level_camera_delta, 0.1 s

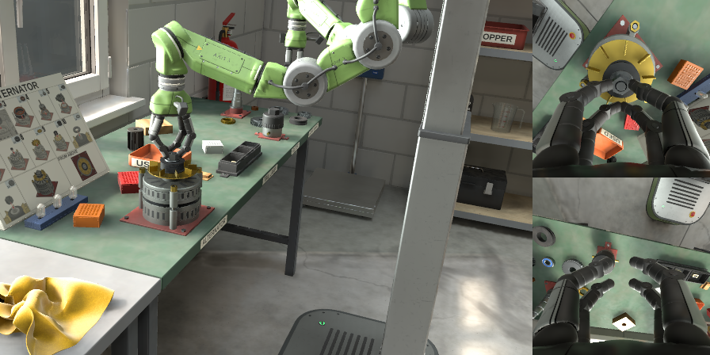R 118 372 1955, 0 100 0, -9 0 -100, 23, tips 18 -19 146, 18 20 147, -18 19 146, -18 -19 147. L -193 452 1317, 0 100 0, -90 0 -43, 17, tips 20 16 146, 18 -17 146, -18 -5 145, -18 4 145. Base. Camera 614, 3 36 93, 100 -8 0

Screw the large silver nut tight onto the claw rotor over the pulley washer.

R500500500500500500501t500500500i500500500m500499500r500500500 L503500501500516500485t499471483i500543472m500538470r500463470 B500500500
